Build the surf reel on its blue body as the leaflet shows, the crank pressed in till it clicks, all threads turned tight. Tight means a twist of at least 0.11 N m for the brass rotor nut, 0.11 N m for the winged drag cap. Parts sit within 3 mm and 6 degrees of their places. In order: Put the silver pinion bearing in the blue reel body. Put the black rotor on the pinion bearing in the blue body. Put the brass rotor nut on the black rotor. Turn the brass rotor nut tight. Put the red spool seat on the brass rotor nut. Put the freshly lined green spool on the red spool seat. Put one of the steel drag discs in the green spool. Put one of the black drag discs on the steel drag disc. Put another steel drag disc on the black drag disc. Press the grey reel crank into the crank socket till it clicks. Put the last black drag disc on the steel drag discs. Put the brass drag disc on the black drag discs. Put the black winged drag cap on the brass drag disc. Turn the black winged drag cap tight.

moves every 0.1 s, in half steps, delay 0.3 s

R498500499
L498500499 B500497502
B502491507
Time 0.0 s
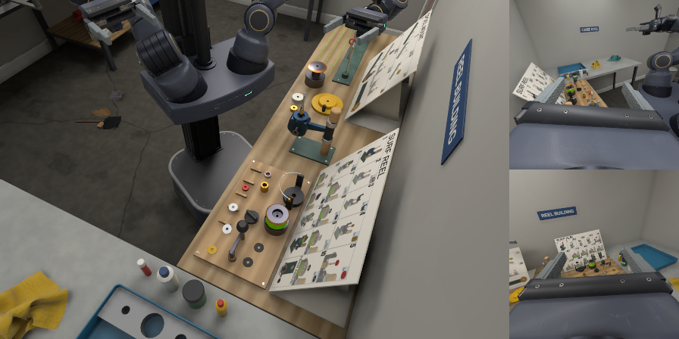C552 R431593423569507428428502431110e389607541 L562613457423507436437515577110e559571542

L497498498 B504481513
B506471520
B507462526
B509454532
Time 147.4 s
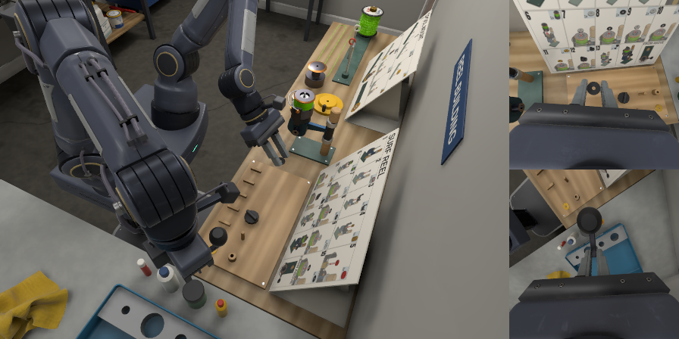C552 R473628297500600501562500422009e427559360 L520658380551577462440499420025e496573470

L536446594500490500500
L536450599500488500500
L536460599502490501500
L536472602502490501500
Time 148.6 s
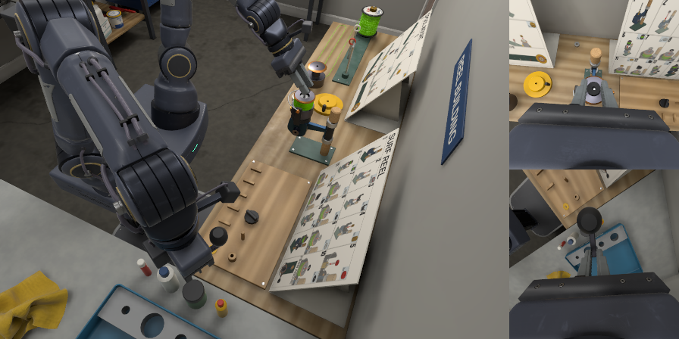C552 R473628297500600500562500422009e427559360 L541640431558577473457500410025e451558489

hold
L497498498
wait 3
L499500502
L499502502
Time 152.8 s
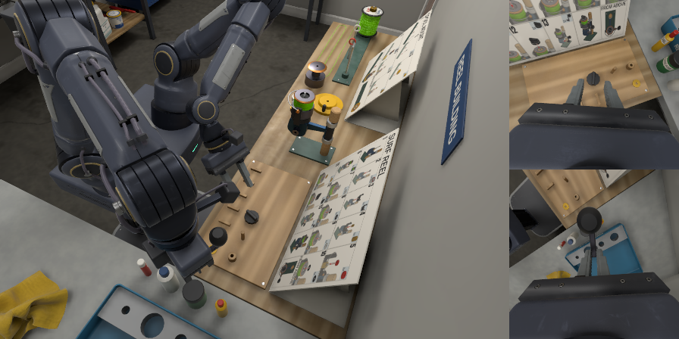C552 R473628297500600500562500422009e427559360 L493672362541578454425500434038e506585445

L449546420500514500500
L456536436498512499500
L470524455498508499500
L483512477499504502500
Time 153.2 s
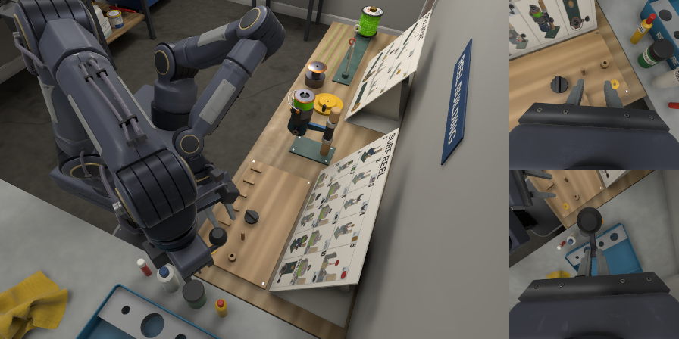C552 R473628297500600500562500422009e427559360 L483681346536579450419500441038e504596424

hold
L499498502
hold
hold
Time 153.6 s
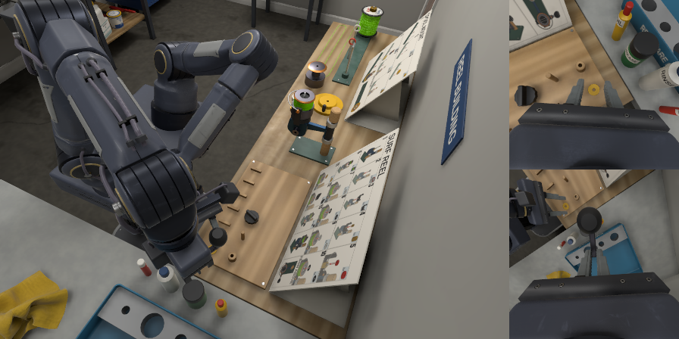C552 R473628297500600501562500422009e427559360 L475689333533579448415501447038e500602414

hold
L500498504
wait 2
L501498503
hold
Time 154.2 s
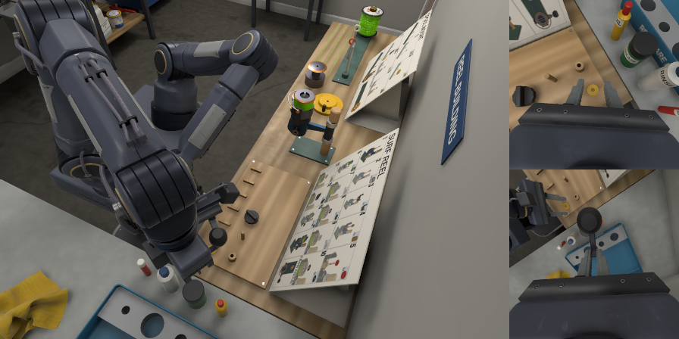C552 R473628297500600501562500422009e427559360 L475689333532579448415500447038e500603414

hold
L499512502
L499526502
L498532503
L498526503
L496514502
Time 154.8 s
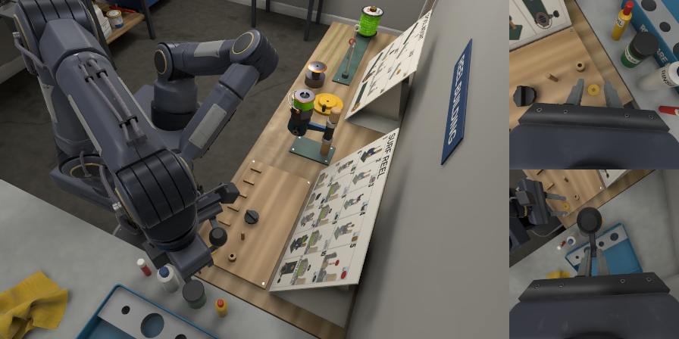C552 R473628297500600501562500422009e427559360 L475689333532579448415500447038e501603414

hold
L499500502
hold
L499500502500502500484
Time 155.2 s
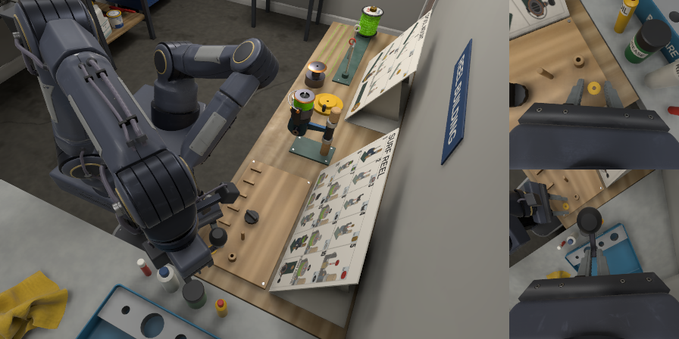C552 R473628297500600501562500422009e427559360 L475695333532579448415500447038e501606412

hold
hold
hold
hold
hold
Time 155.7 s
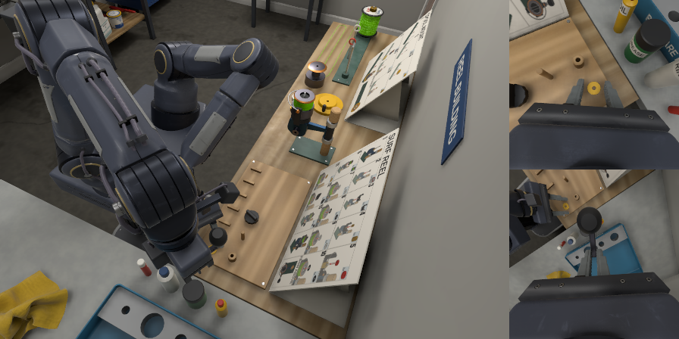C552 R473628297500600501562500422009e427559360 L475695333532579447415500448038e501606412

hold
hold
L506476513500498500496
L518452529500494500500e512470535
L535438552498490499500
